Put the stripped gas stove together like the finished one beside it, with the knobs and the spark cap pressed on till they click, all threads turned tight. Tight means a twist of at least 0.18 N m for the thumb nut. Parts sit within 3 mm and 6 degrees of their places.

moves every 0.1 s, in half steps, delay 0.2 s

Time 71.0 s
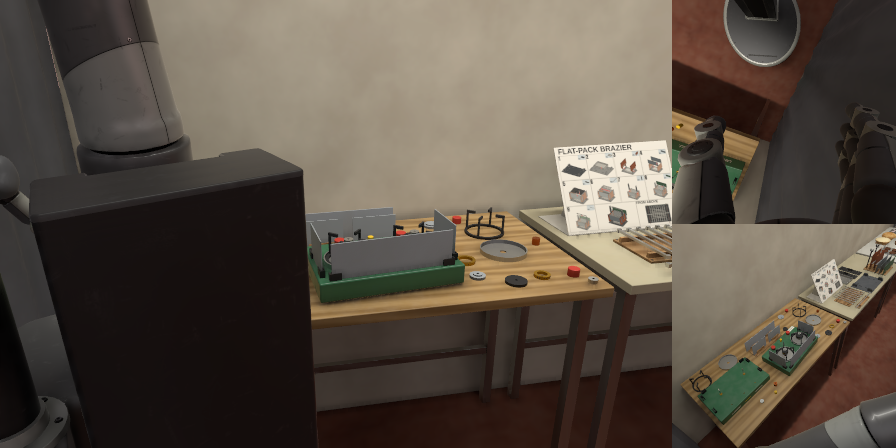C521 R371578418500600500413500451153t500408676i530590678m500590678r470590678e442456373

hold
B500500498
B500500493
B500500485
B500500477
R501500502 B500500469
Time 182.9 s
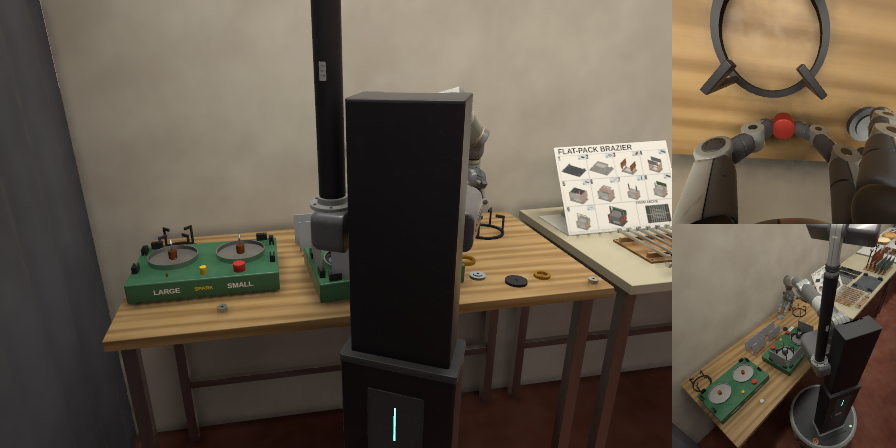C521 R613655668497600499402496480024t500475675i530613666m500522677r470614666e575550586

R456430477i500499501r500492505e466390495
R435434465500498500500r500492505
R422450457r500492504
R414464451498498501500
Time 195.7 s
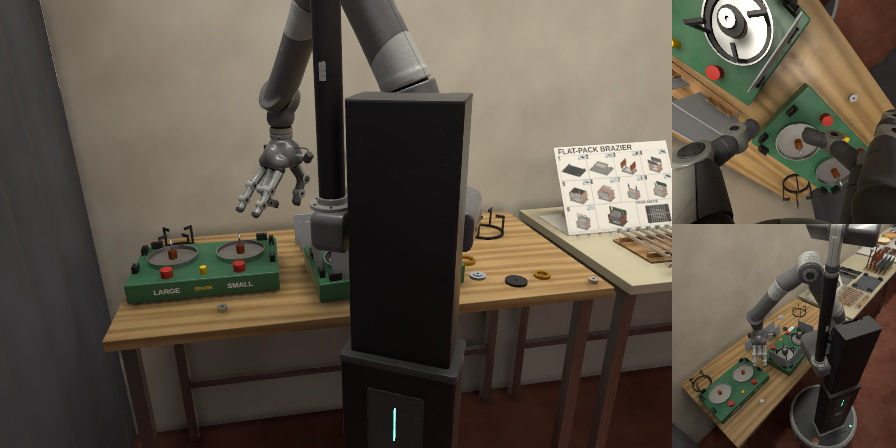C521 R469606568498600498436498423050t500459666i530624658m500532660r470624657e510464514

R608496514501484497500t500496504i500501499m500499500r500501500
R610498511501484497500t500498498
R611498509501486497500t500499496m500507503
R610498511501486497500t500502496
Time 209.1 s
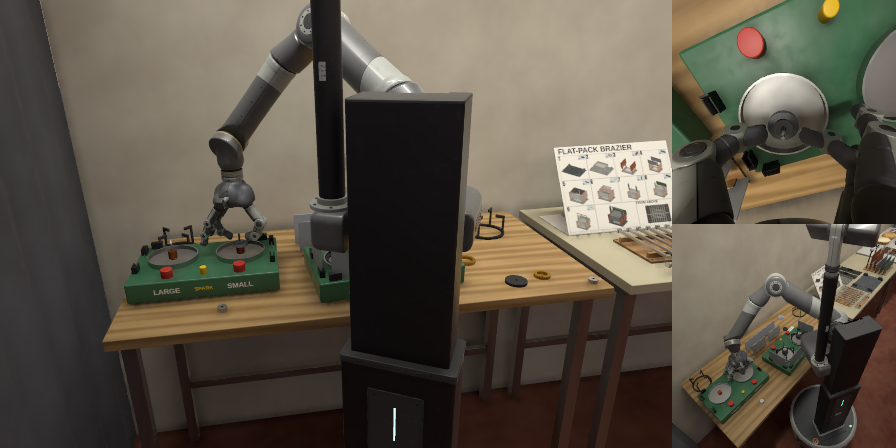C521 R427635580500600500404500526039t500467658i530599675m500530660r470610669e494498556

R577448497i500514490
R597460494500504500500i500512491r500505496
R602470495499504498500r500504496
R602478497499504498500i500504496r500503497
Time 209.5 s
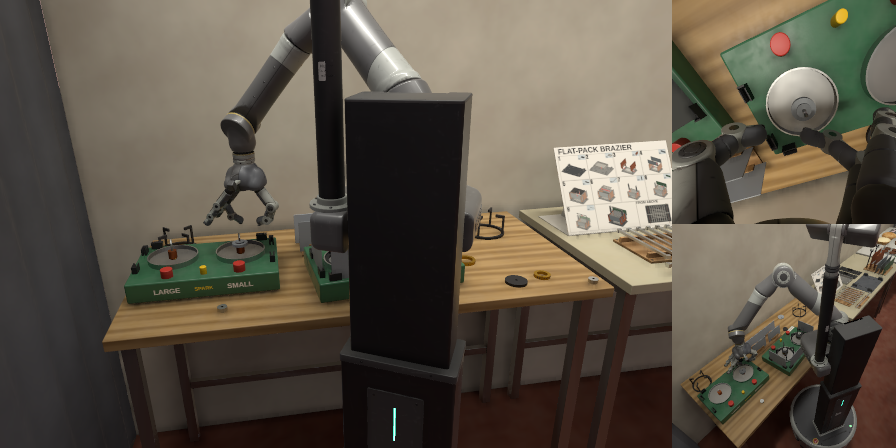C521 R439623579499600500404499529041t500466658i530619662m500530660r470621660e503487552

R602482501497504499500
R604486502497504499500i500503497
R604488502499504498500i500505496
R605488504499506498500
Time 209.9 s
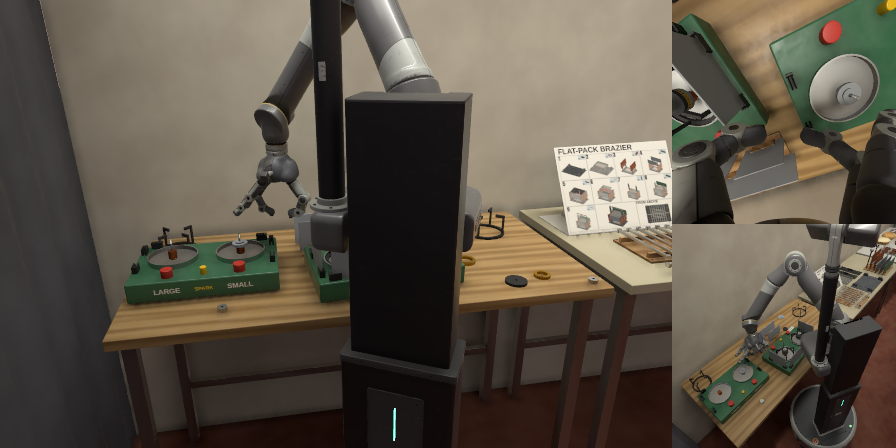C521 R462619578499600500405499532041t500466658i530621660m500530660r470624657e518476547

R604490507i500503497
R606492508499504498500
R606492506499504498500
R603494505499504498500
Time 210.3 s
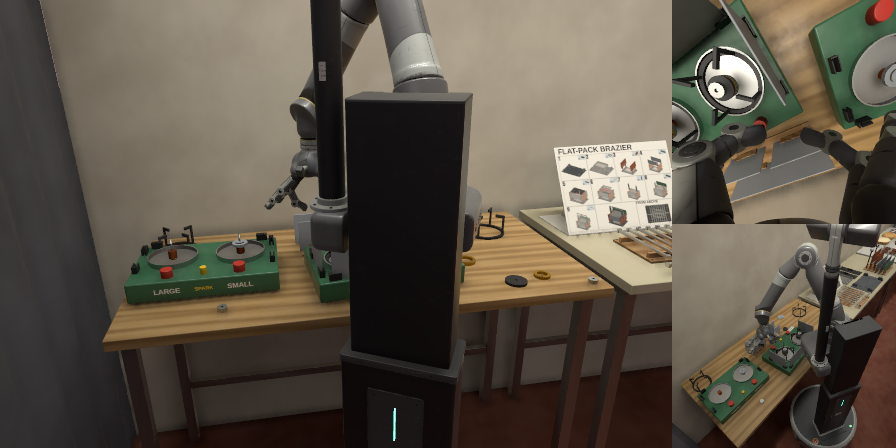C521 R488616579500600500406500535041t500466658i530625657m500530660r470624657e533468540

R603496505499504498500
R605496504500504500500
R606496502500506500500
R606496500
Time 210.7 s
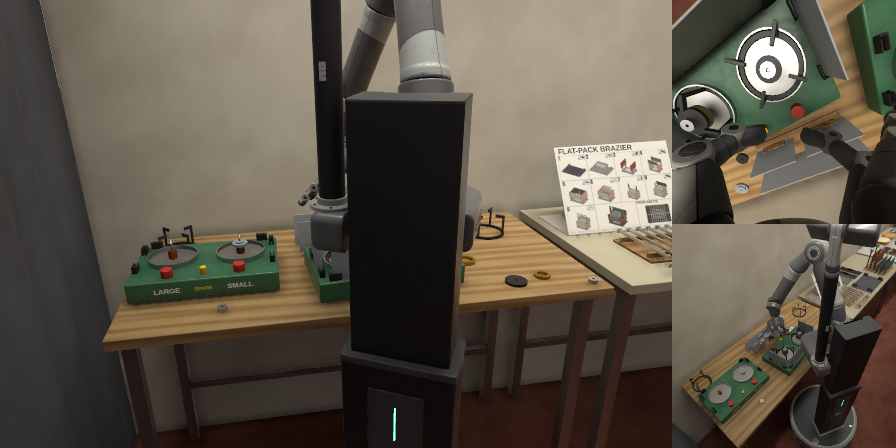C521 R508615580500600500407500538041t500466658i530625657m500530660r470624657e541465536

R605496498499504498500
R604498496499504498500
R606500493499504498500
R605500492499506498500
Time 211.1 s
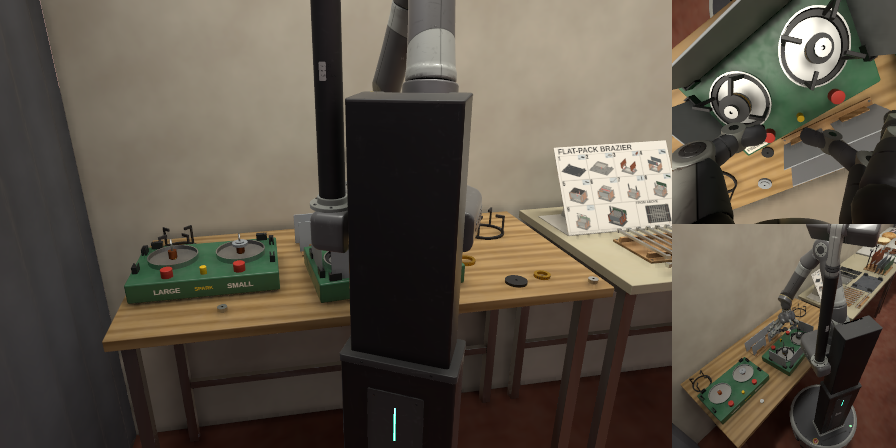C521 R531614580499600500409499541041t500466658i530625657m500530660r470624657e550463529

R605498492
R604498488499504498500
R604500483499506498500
R602502478
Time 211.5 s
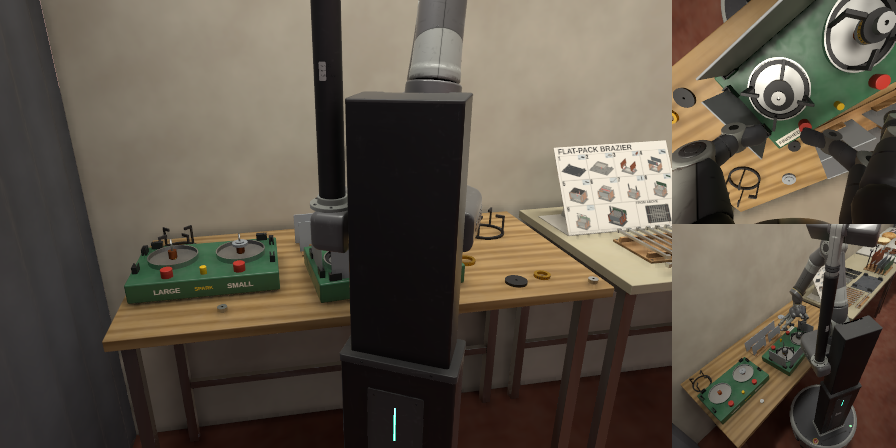C521 R555614578499600500410499543041t500466658i530625657m500530660r470624657e557462525

R600502472501504497500
R600502472501504497500
R601502474499504498500
R602504476500506500500
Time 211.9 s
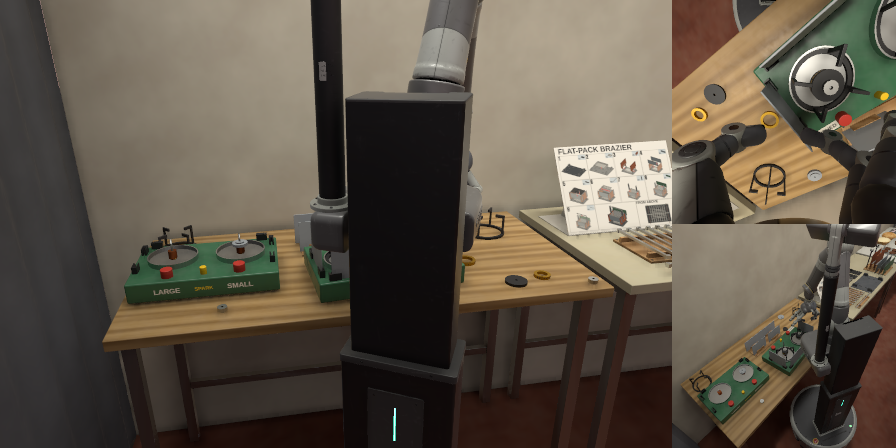C521 R580615571500600500412500547041t500466658i530625657m500530660r470624657e566462520

R602506476
R602506478499504498500
R602506478499504498500
R603510480499504498500
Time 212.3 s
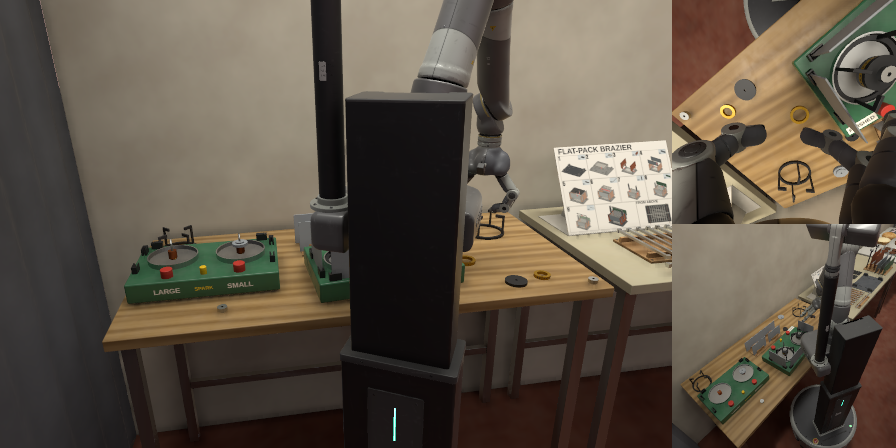C521 R600616567499600500413499549041t500466658i530625657m500530660r470624657e574464518

R604512481499506498500
R602516484
R598522490499504498500
R582540491499504498500
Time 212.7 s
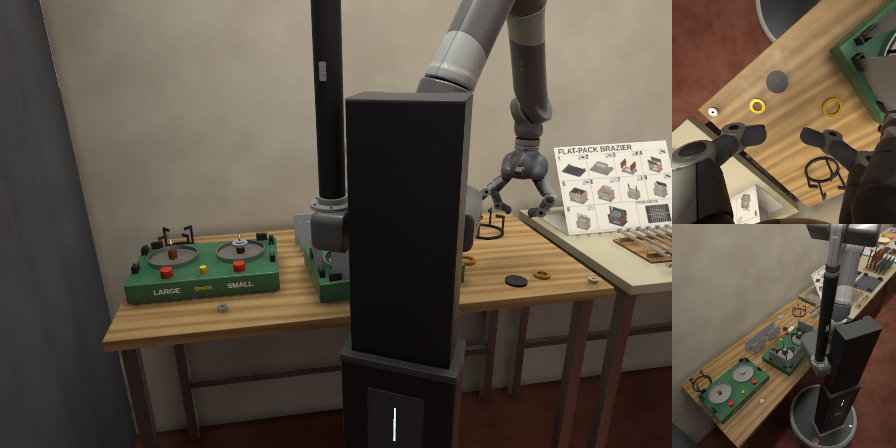C521 R626619562499600500415499552041t500466658i530625657m500530660r470624657e588470517

R561562494499504498500
R531584498
R508596499
R499592503501500497500
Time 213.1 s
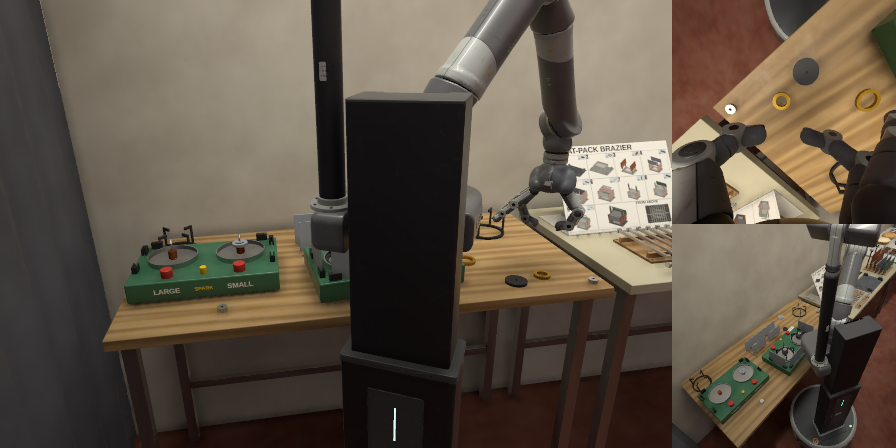C521 R639629560499600499416500555041t500466658i530625657m500530660r470624657e599477520

R496578501
R496556501
R498536501
R498518501
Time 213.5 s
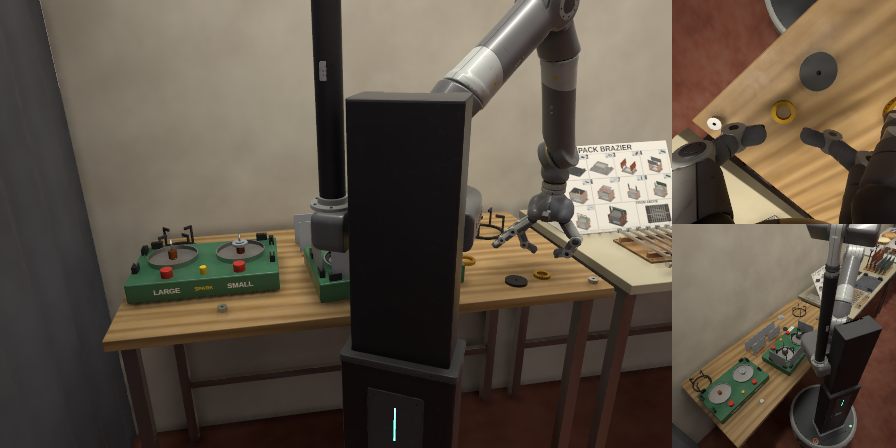C521 R640648560499600499416500555041t500466658i530625657m500530660r470624657e609489527

hold
hold
hold
R500510500
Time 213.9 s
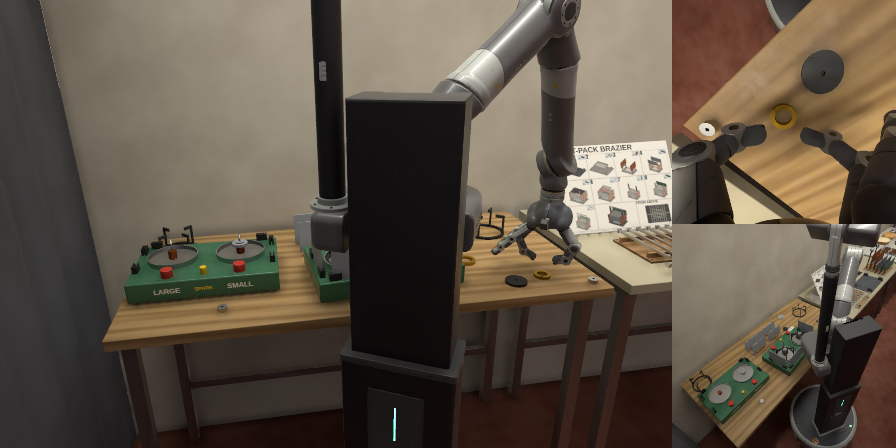C521 R640651560500600500416500555041t500466658i530625657m500530660r470624657e611493530

R500520500
R500526500
R500524500
R497524499
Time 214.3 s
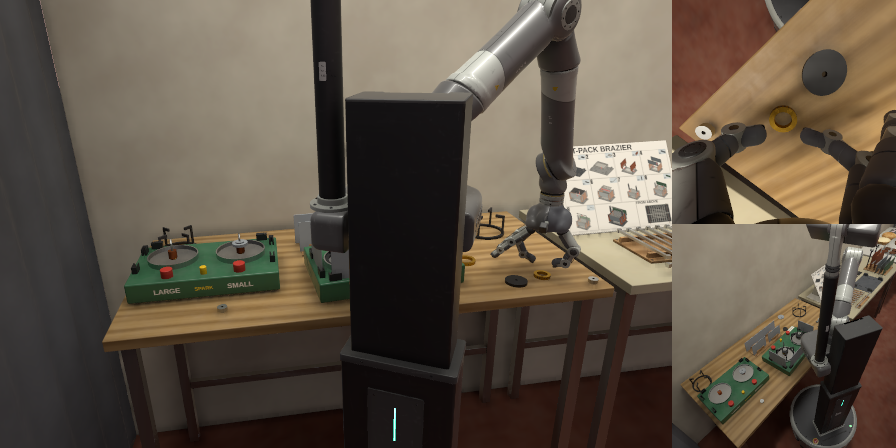C521 R640654560500600500416500555041t500466658i530625657m500530660r470624657e612494531

R500522500
R500520500
R500516500
R500508500
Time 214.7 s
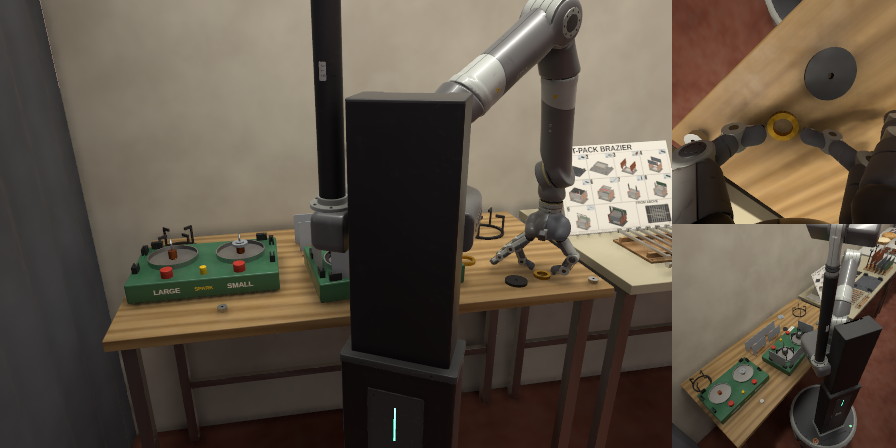C521 R639660560500600500416500555041t500466658i530625657m500530660r470624657e615499533

hold
hold
Rt500505500m500496500
Rt500506500m500495500
hold
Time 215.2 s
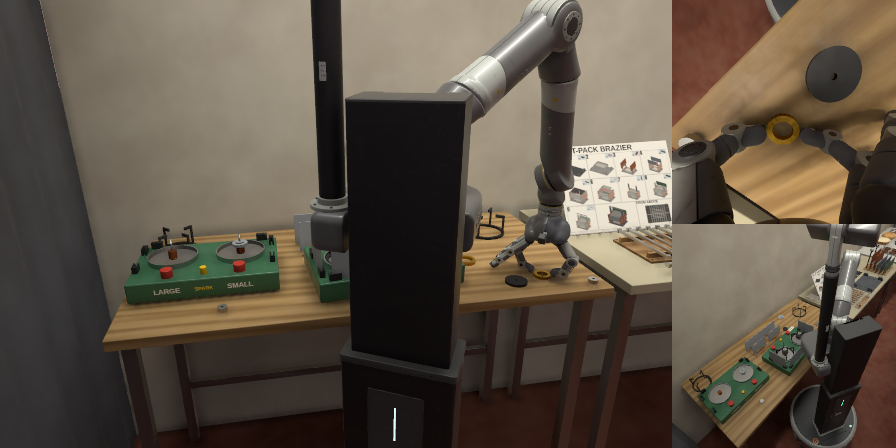C521 R639661560500600500416500555041t500466658i530625657m500530660r470624657e615500534

Rt500499500m500500501
Rt500502499i500498502m500495498r500498502
Rt500505497i500493506m500490495r500493506
Rt500507496m500487494
R500498500i500492506r500492506
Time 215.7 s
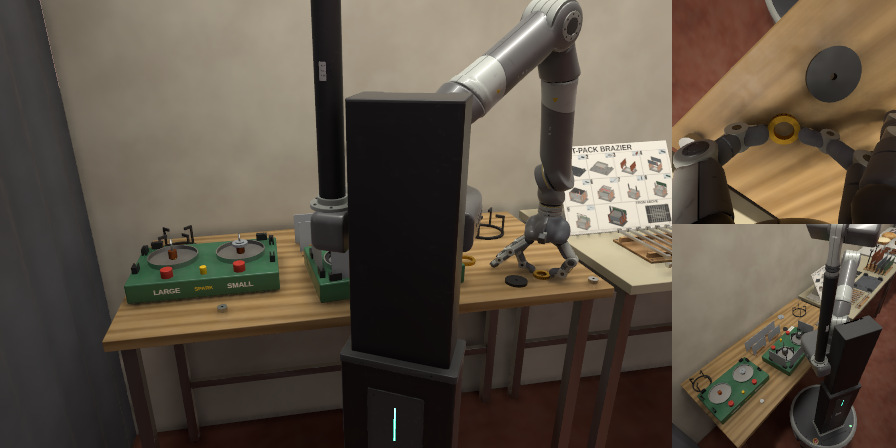C521 R639661560500600500416500555036t500469658i530624657m500528660r470624658e615500534

R500496500t500508496i500492506m500486494r500492506
R500488500i500492506r500492506
R500482500i500492505r500492505
R500470500i500492505r500492505
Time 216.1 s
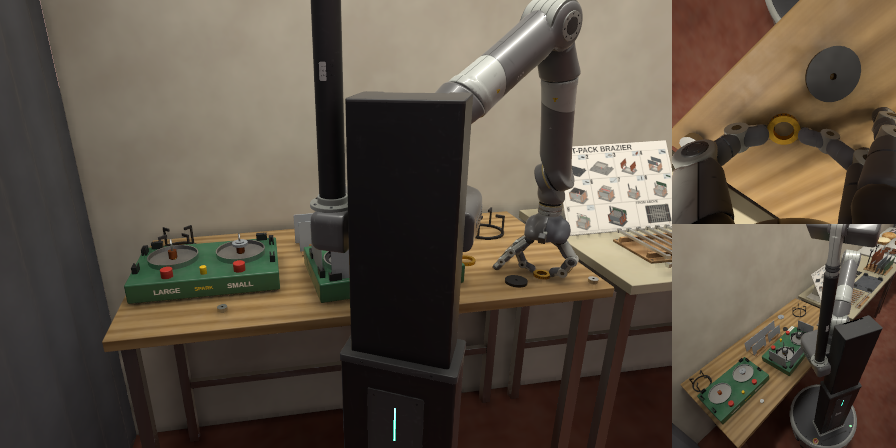C521 R639660560500600500416500555035t500469658i530613666m500528660r470613666e614499533

R500456500i500492505r500492505
R500430500i500492505r500492505
R500406500i500492505r500492504
R500394500i500493504e450430458
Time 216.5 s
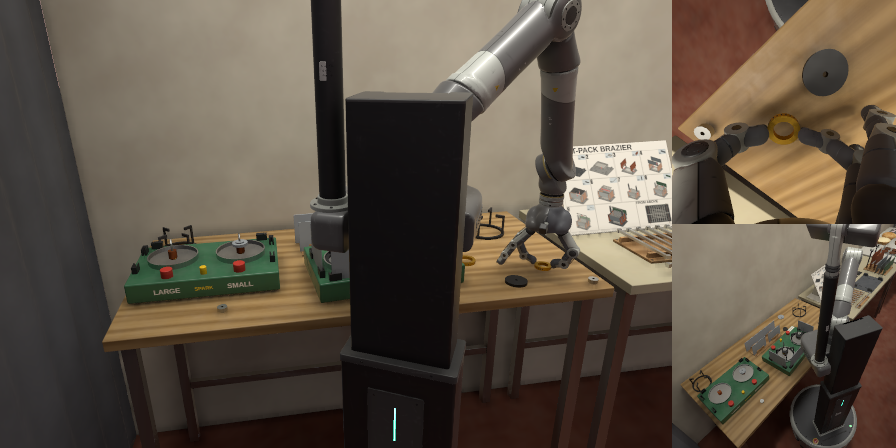C521 R639652560500600500416500555035t500469658i530605671m500528660r470605672e612495531

R497392499e444434460
R492394503i500498501r500496502
R482402502
R447430505
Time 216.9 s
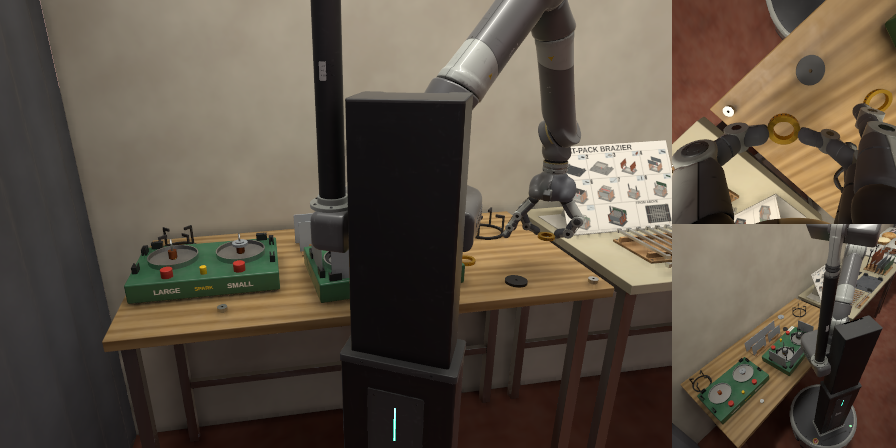C521 R639629560501600500416500555035t500469658i530598675m500528660r470598675e601480522

R415458510
R395476515
R393484515
R394488517
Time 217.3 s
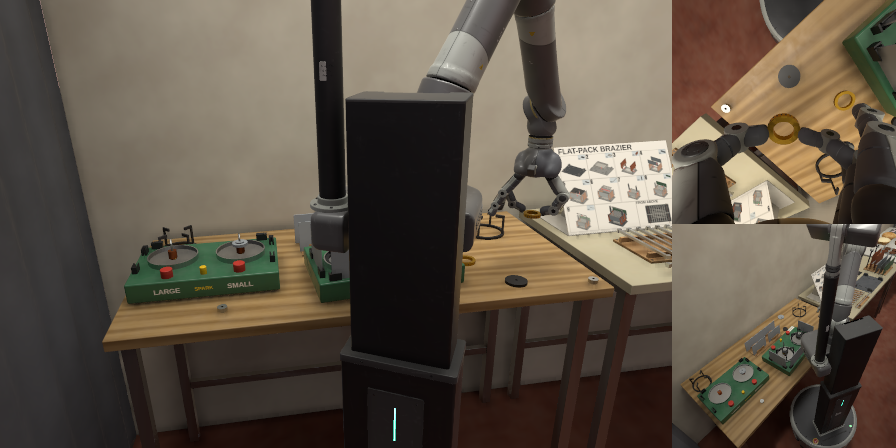C521 R625615562501600500416500555035t500469658i530598676m500528660r470595677e587469517

R395490521
R396492523
R394494524
R394494524
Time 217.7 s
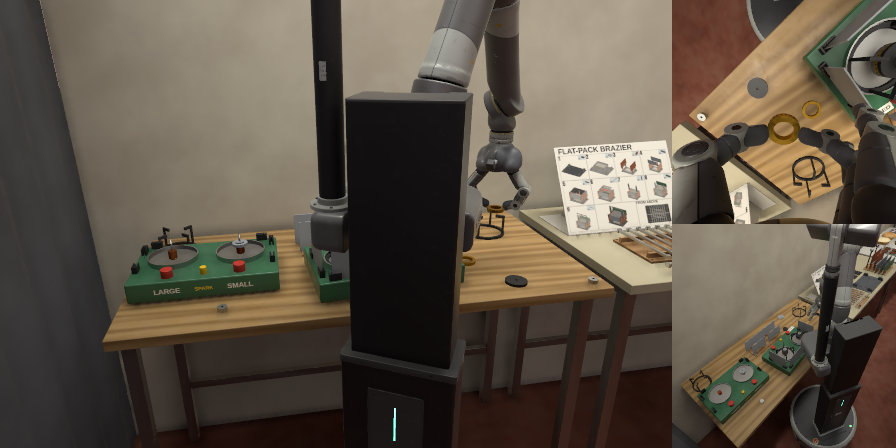C521 R602613566501600500416501555035t500469658i530598676m500528660r470595677e574463517

R396494525
R396496529
R396498529
R395498527
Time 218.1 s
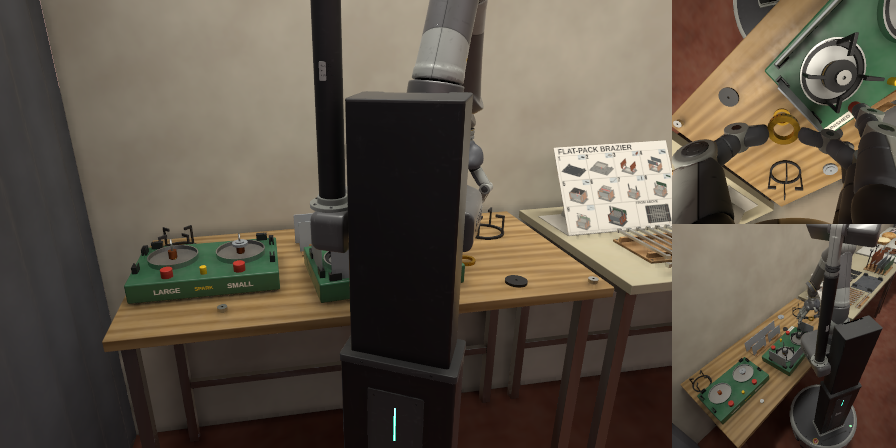C521 R579612572501600500416501555035t500469658i530598676m500528660r470595677e564461518

R396498523
R394500517
R394500511
R393500509
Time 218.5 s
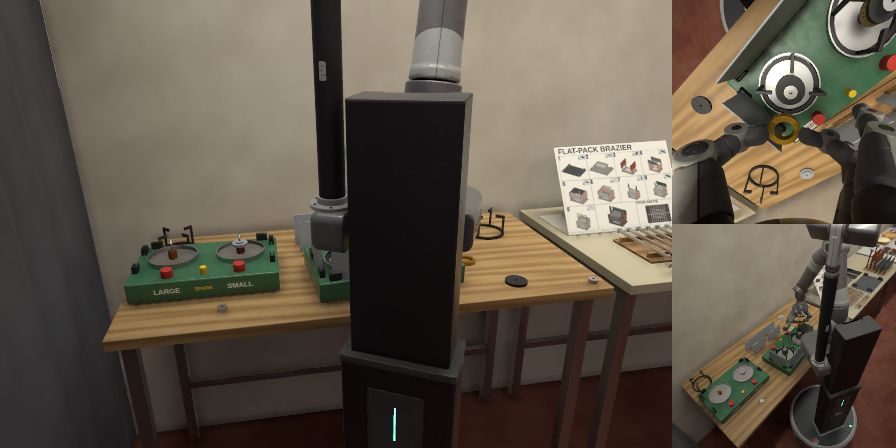C521 R552611578501600500416501555035t500469658i530598676m500528660r470595677e555461522

R393500507
R392502505
R394502505
R393502503
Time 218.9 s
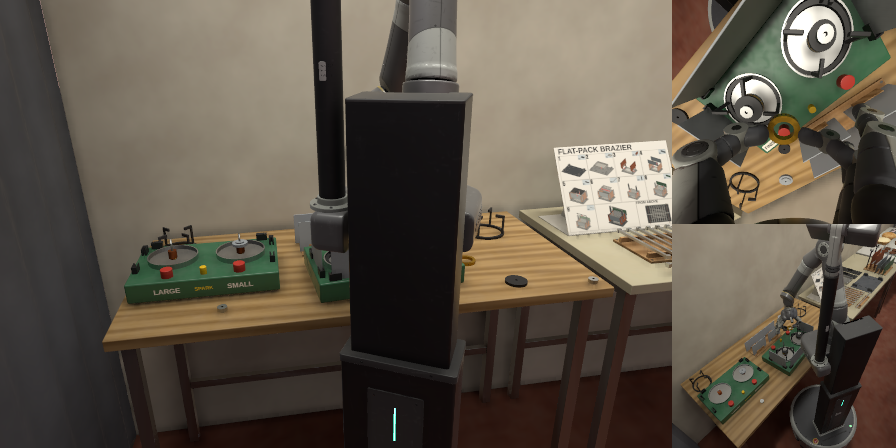C521 R531611580501600500416501555035t500469658i530598676m500528660r470595677e550461525

R392502499
R393502496
R392504495
R392506495
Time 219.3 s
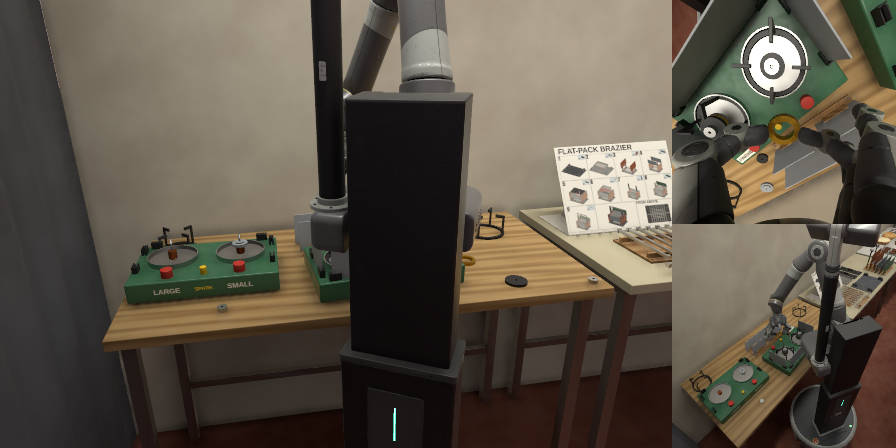C521 R507612580501600500416501555035t500469658i530598676m500528660r470595677e543463532

R392506495
R394506494
R394508492
R394510494
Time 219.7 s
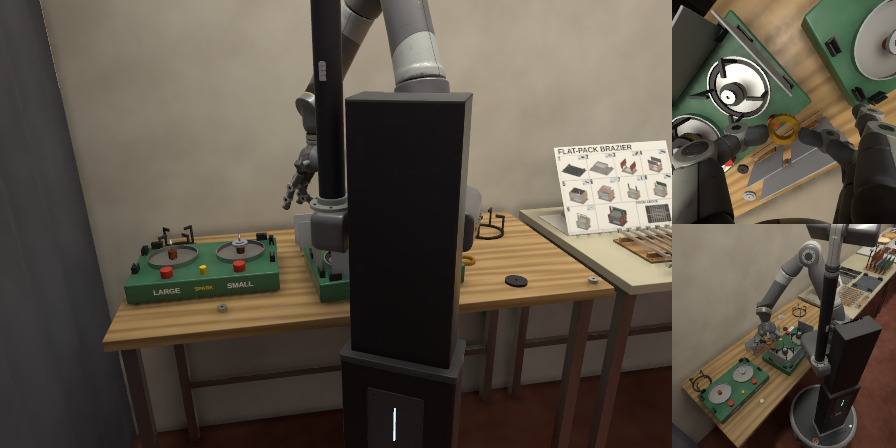C521 R484613579501600500416501555035t500469658i530598676m500528660r470595677e533467538

R393512496
R394514498
R394514500
R395518502
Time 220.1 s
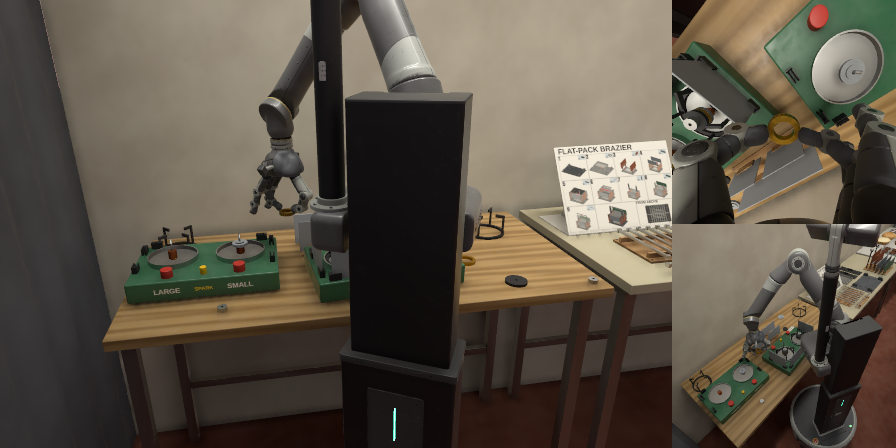C521 R460616578501600500416501555035t500469658i530598676m500528660r470595677e520474545

R398524503
R402536504
R411546505
R446550504
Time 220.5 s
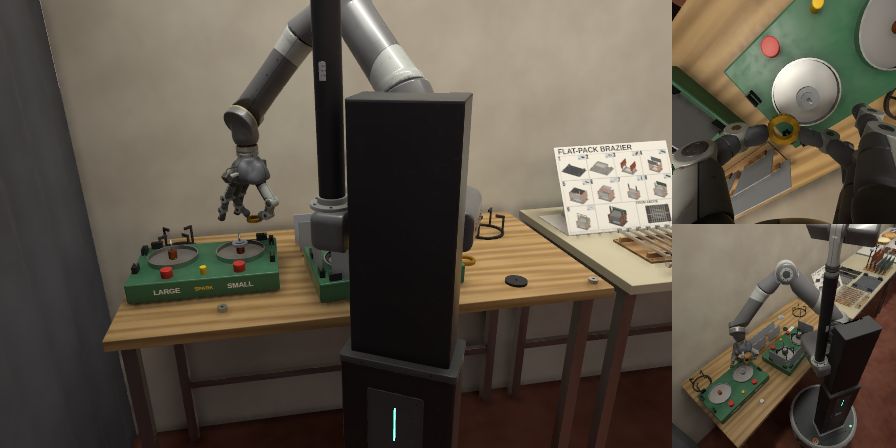C521 R437621579501600500416501555035t500469658i530598676m500528660r470595677e506484550

R482550502
R501538502
R504524501
R502512499
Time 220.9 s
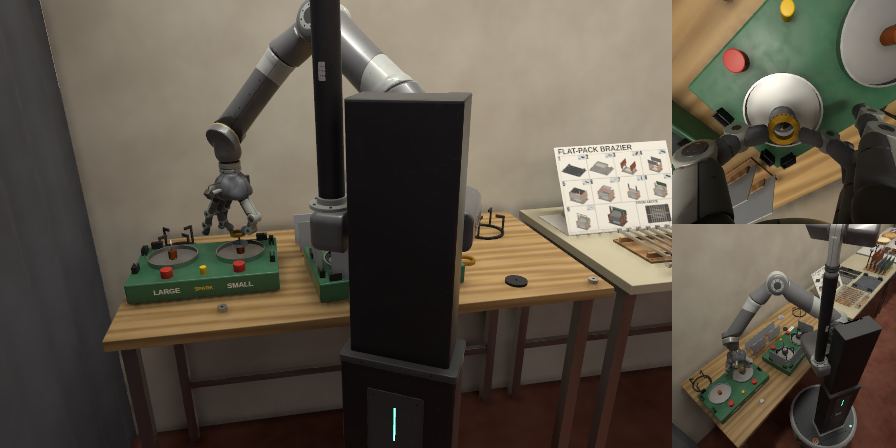C521 R427632579501600500416501555035t500469658i530597676m500528660r470595677e494495554

hold
hold
hold
R503502501
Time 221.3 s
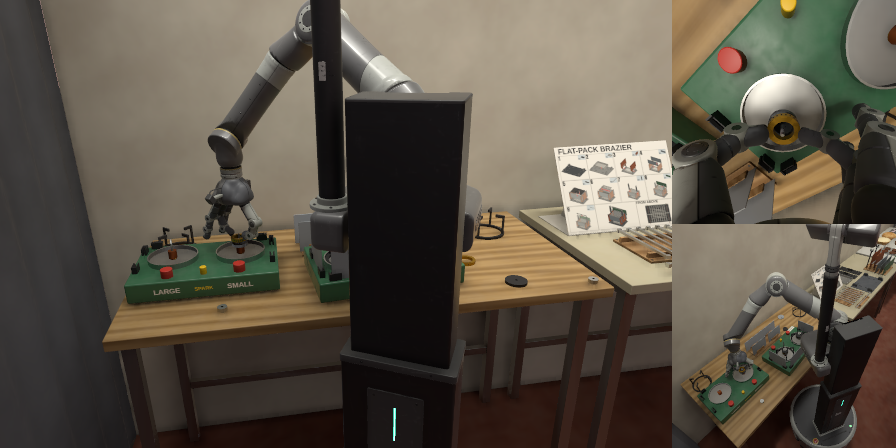C521 R427634579500600500416500555035t500469658i530598676m500528660r470595677e494497555

R503504501
R502506499
R500506500
R500508500
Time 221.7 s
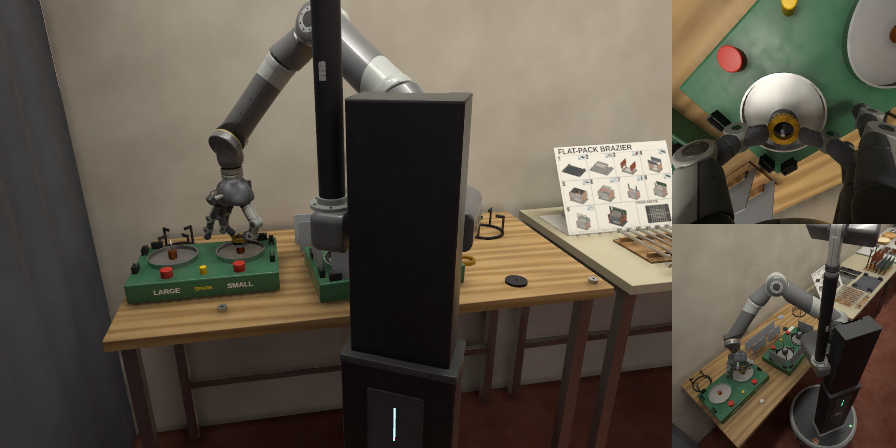C521 R427635580500600500416500555035t500469658i530598676m500528660r470595677e493497555

R500506500
hold
hold
R502500499
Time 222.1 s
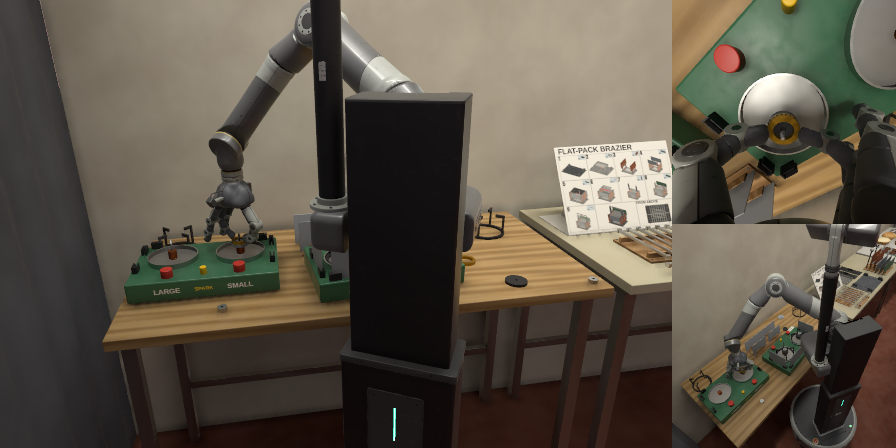C521 R427637580500600500416500555035t500469658i530598676m500528660r470595677e493498555

hold
Rt500504498m500493497
Rt500500501m500499500
R500498500t500498500m500501500
Rt500497500m500503500
R500492500
R500484500i500512493r500514493
R511474502500510500500i500516490r500517491
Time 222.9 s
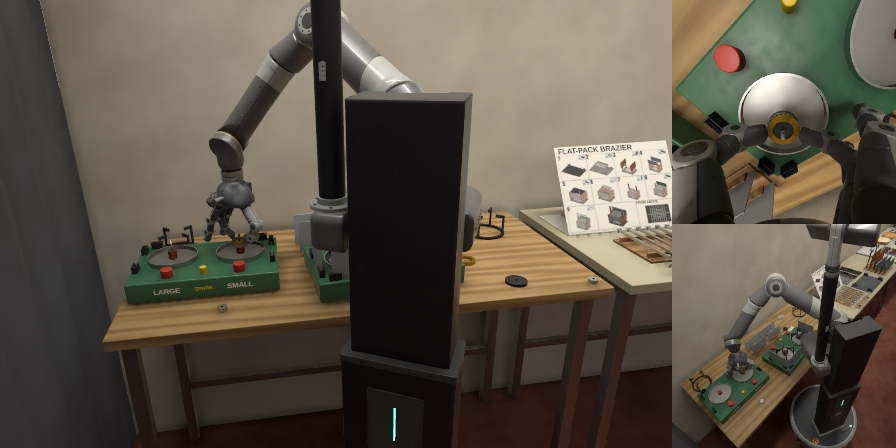C521 R427636580500600500416500555039t500468658i530597676m500529660r470595677e493498555

R530466509500524500500i500516490r500517490
R553464518500532500500i500516489r500514490
R574470525500536500500i500513490r500512491
R589478531500536500500r500511491
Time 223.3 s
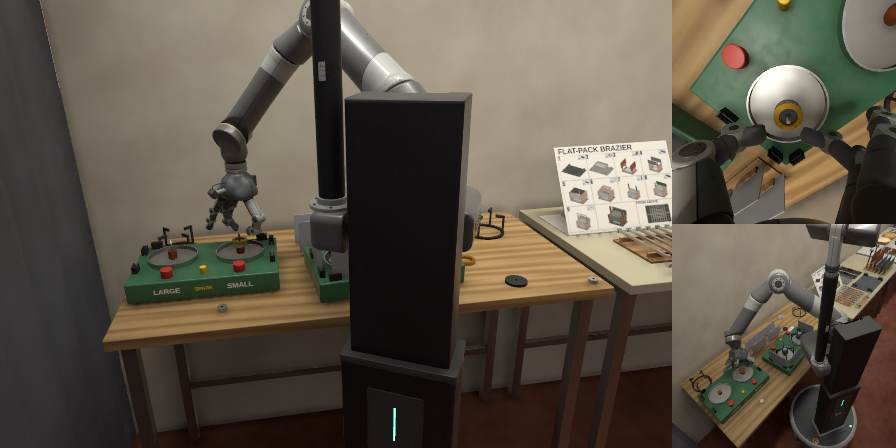C521 R431630581500600500423500564041t500466658i530613666m500531660r470611668e496493554

R593484531499536498500
R593488530497536499500i500504496
R589492531498536501500r500502498
R591494532500536500500
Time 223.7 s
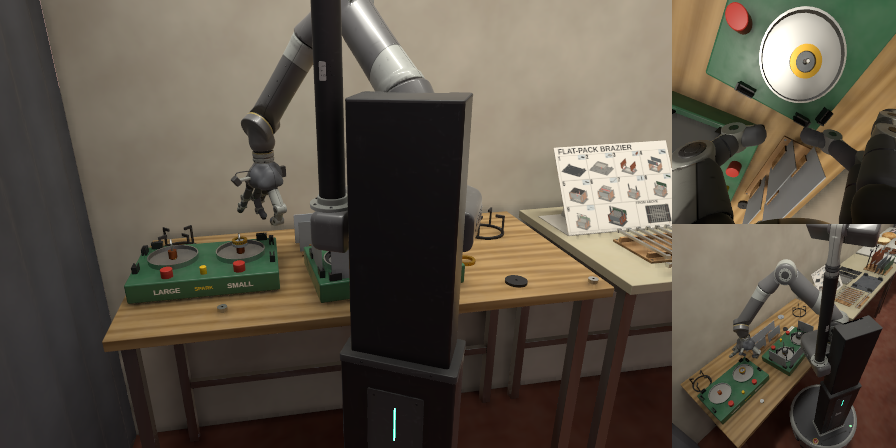C521 R451626587500600500444500583041t500466658i530621660m500531660r470623658e506485552

R591494532499536498500i500505496
R593496530499536498500
R593498531500536500500i500503497
R593498531500536500500
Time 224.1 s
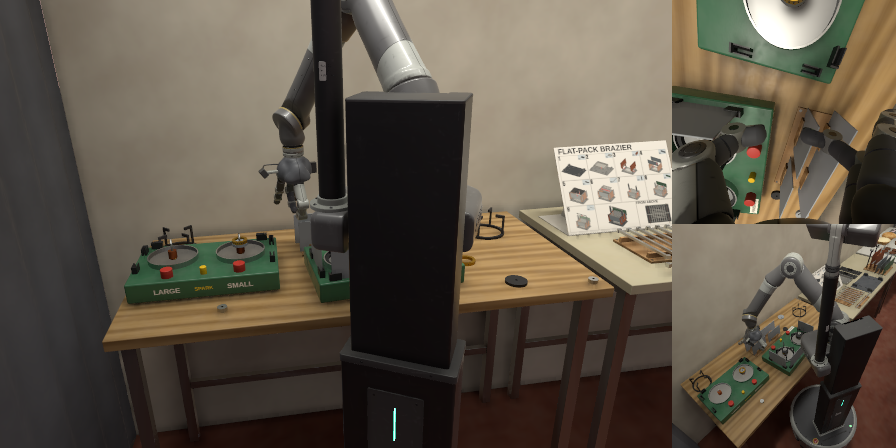C521 R473624595500600500473500596041t500466658i530624657m500531660r470624657e519479551

R591498532499536498500
R591502530499534498500
R591504530500536500500
R593504531500536500500
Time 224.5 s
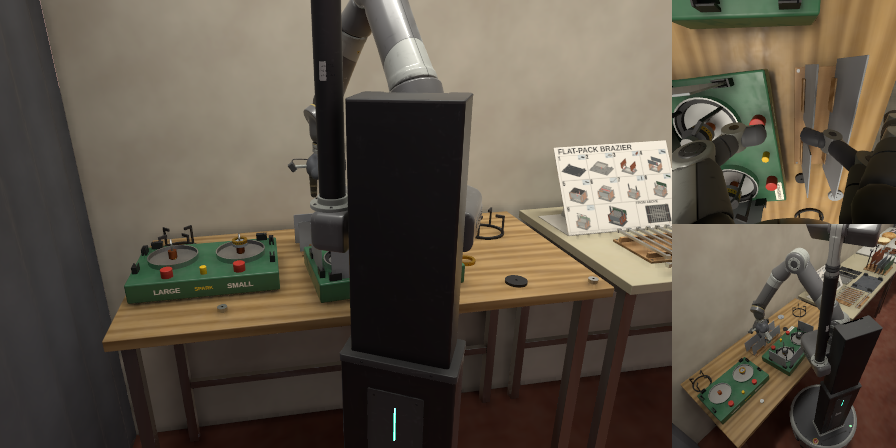C521 R491624601500600500497500600041t500466658i530625657m500531660r470624657e525477551

R593504531500536500500
R591506532499536498500
R591508530499536498500
R591510530502536499500
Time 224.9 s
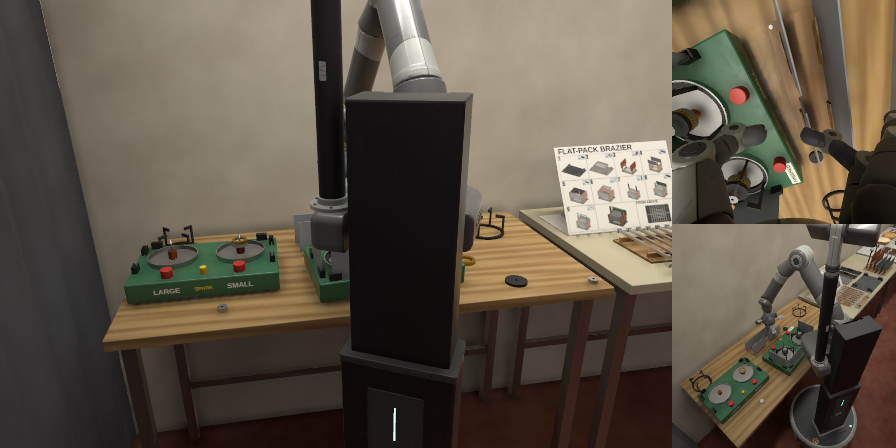C521 R512625608499600500525500597041t500466658i530625657m500531660r470624657e533477553

R591510532502534499500
R591512532500534500500e541514520
R591516530500536500500e541518520
R591520530500536500500e535522522
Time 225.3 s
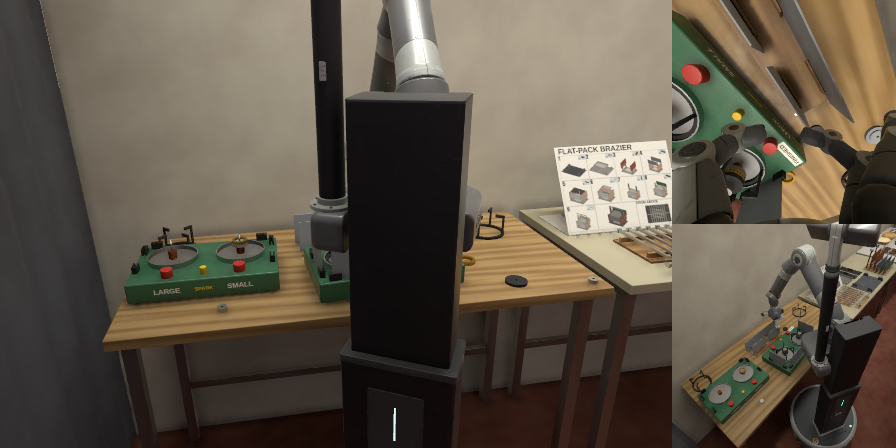C521 R535628616500600500553501585041t500466658i530625657m500531660r470624657e543479557

R588524529501536497500e532526525
R582536529501536497500e530532532
R574550525502536499500e528542537
R553562518500530500500
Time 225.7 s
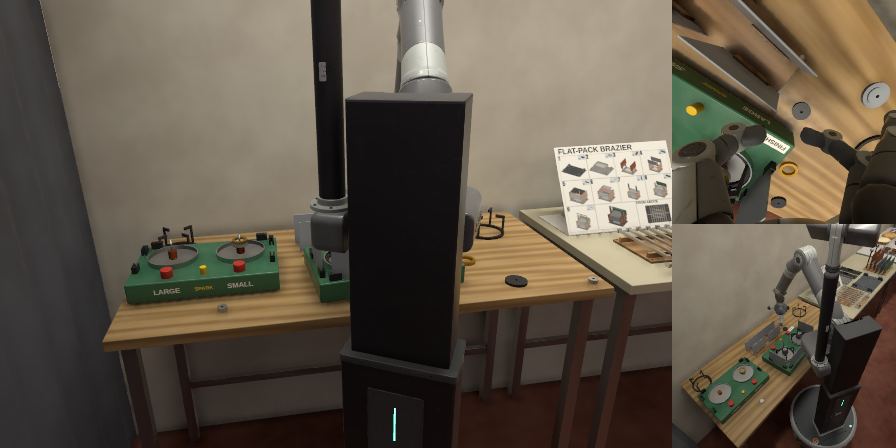C521 R552632621500600500572500569041t500466658i530625657m500531660r470624657e549483561

R523570507500518500500
R503564501502508499500
R498546501
R499526498
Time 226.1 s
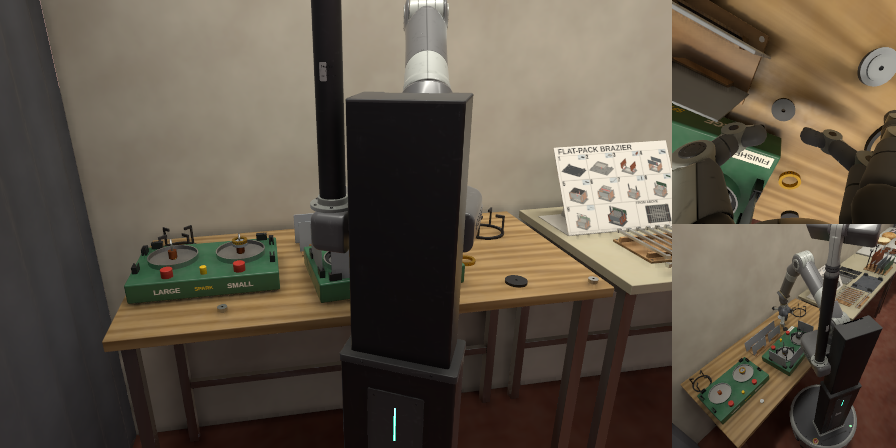C521 R561646624499600499584501554041t500466658i530625656m500531660r470624657e554494570

R499510498
hold
hold
hold
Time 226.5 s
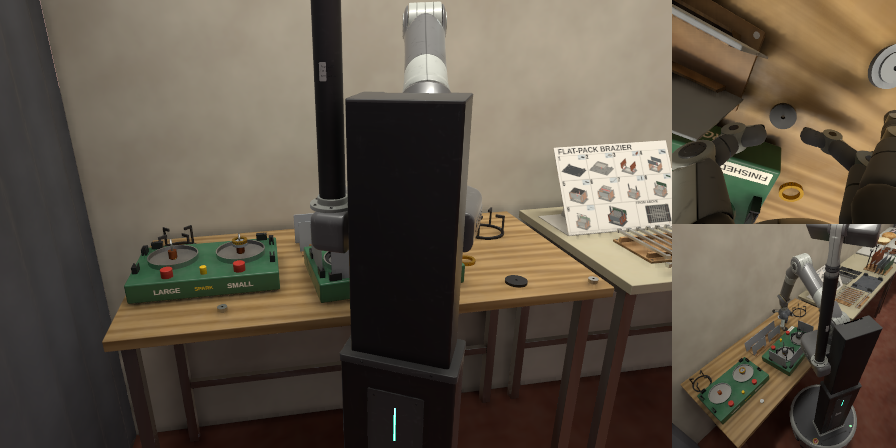C521 R561651624500600500584500554041t500466658i530625656m500531660r470624657e554498573

R500510500
R500520500
R498526501
R499524503
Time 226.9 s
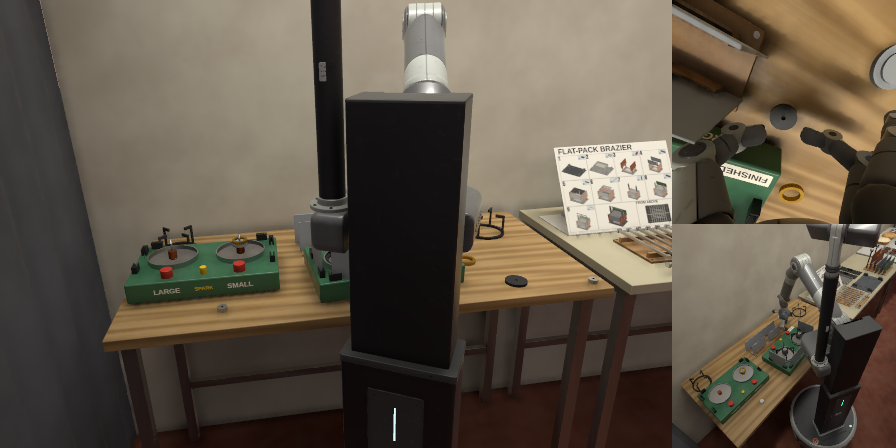C521 R561653624500600500584500554041t500466658i530625656m500531660r470624657e554499573

R500524500
R502524499
R502522499
R500516500
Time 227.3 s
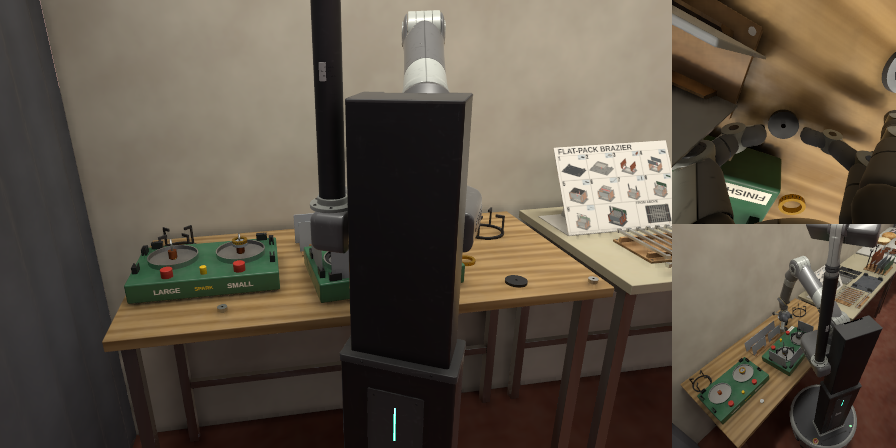C521 R561659624500600500584500554041t500466658i530625656m500531660r470624657e555504577

hold
hold
R500500500
hold
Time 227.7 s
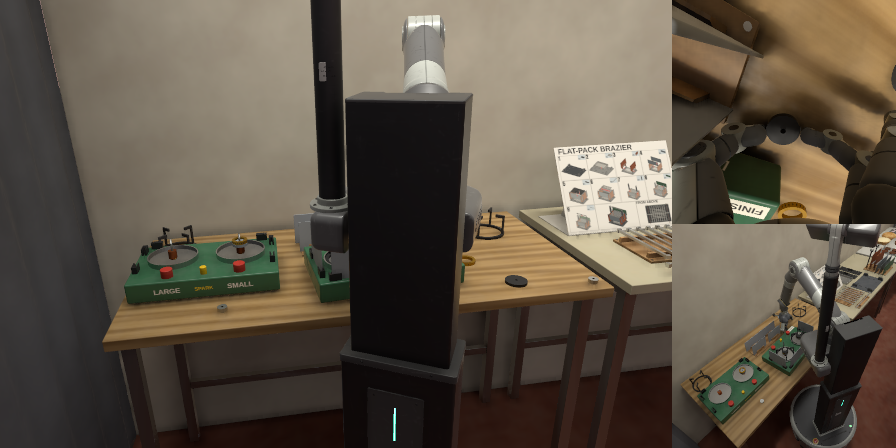C521 R561661624500600500584500554041t500466658i530625656m500531660r470624657e555505578

Rt500505500m500496500
Rt500506500m500495500
Rm500495500
Rt500499500m500495500
Rt500500499i500499501m500497499
Rt500503498i500495504m500493497r500495504
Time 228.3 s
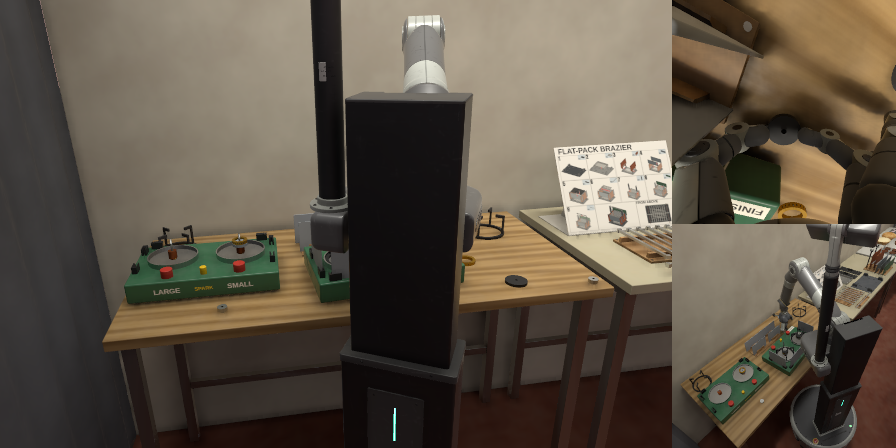C521 R561661624500600500584500554034t500470658i530625656m500527660r470624657e555505578

Rt500507497i500493506m500490495r500493506
Rt500508496i500493506m500488494r500493506
Rt500509496i500492506m500487494r500492506
R500498500i500492506r500492506
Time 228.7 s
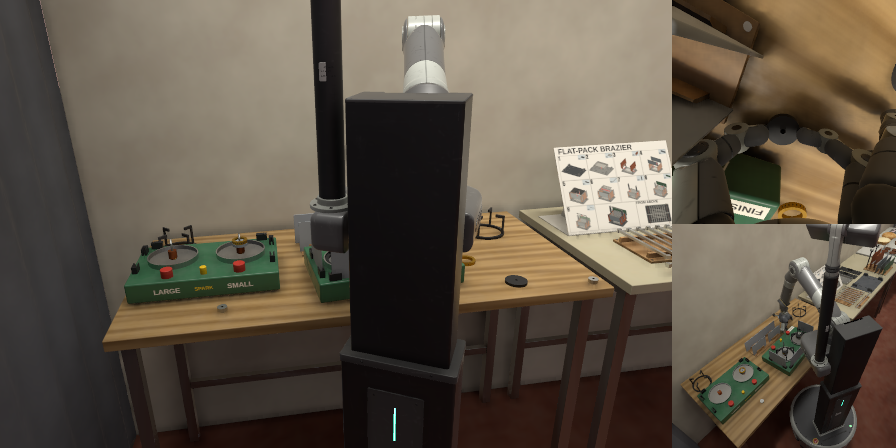C521 R561661624500600500584500554033t500469658i530621660m500526660r470621660e555505578

R500494500i500492506m500486494r500492506
R500488500i500492505r500492505
R500482500i500492505r500492505
R500470500i500492505r500492505
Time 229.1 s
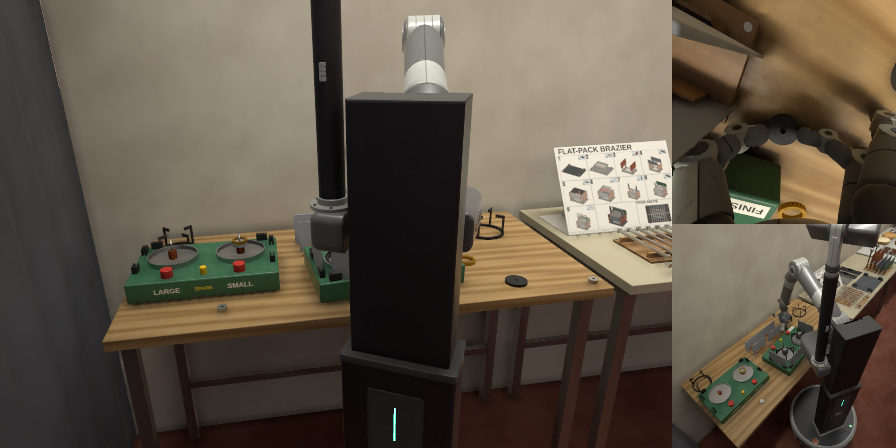C521 R561661625500600500584500554033t500470658i530611668m500526660r470611668e555505577

R500456500i500492505r500492505
R500430500i500492504r500492504
R497406499
R483400493
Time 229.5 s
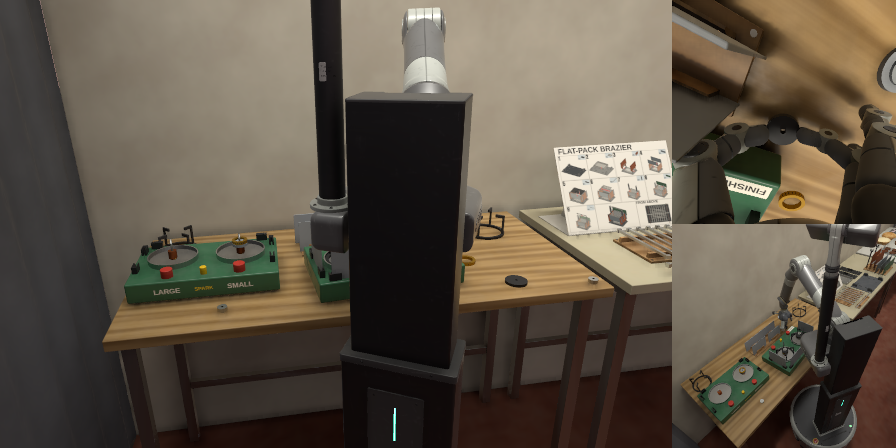C521 R561653624500600500584500554033t500470658i530602673m500526660r470601674e554497572

R464406487i500497501r500497501
R437424477
R416442472498498501500
R404458467
